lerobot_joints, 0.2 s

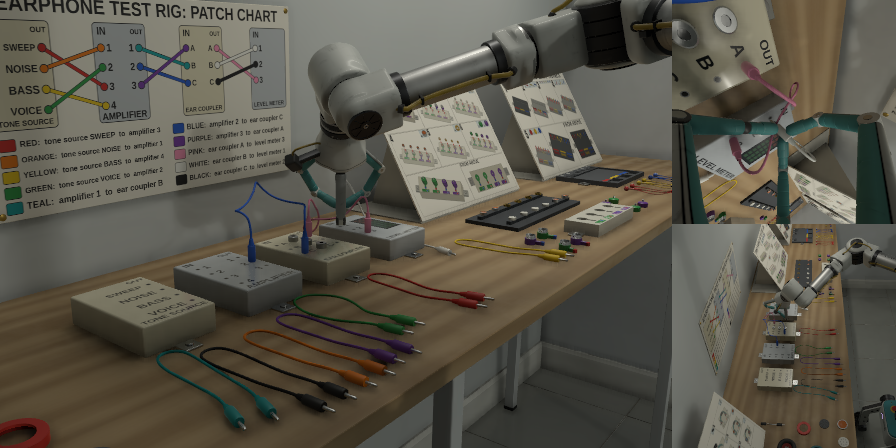R joints 101 41 -110 91 57 -82 108, 771 -357 48, 37 -45 -81, 52 -63 59, 11, tips 0 -15 166, 9 5 166, -10 4 166. Torso joints 259. Base. Camera 68 509 318, 62 -75 -25, -77 -64 0
{"j1.pos": 100.5, "j2.pos": 41.1, "j3.pos": -109.7, "j4.pos": 91.4, "j5.pos": 56.6, "j6.pos": -81.9, "j7.pos": 108.2, "grip.pos": 6, "thumb_x.pos": 0.0, "thumb_y.pos": -15.1, "thumb_z.pos": 165.6, "index_x.pos": 8.7, "index_y.pos": 4.8, "index_z.pos": 166.4, "middle_x.pos": -9.6, "middle_y.pos": 3.9, "middle_z.pos": 166.0, "t1.pos": 258.8, "forward.pos": 0.0, "left.pos": 0.0, "turn_left.pos": 0.0}

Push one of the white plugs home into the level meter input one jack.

{"j1.pos": 100.6, "j2.pos": 41.1, "j3.pos": -109.6, "j4.pos": 91.5, "j5.pos": 56.6, "j6.pos": -82.0, "j7.pos": 108.1, "grip.pos": 0, "thumb_x.pos": 0.0, "thumb_y.pos": -9.9, "thumb_z.pos": 162.6, "index_x.pos": -1.1, "index_y.pos": 0.4, "index_z.pos": 161.3, "middle_x.pos": -1.9, "middle_y.pos": 0.9, "middle_z.pos": 162.6, "t1.pos": 258.8, "forward.pos": 0.0, "left.pos": 0.0, "turn_left.pos": 0.0}
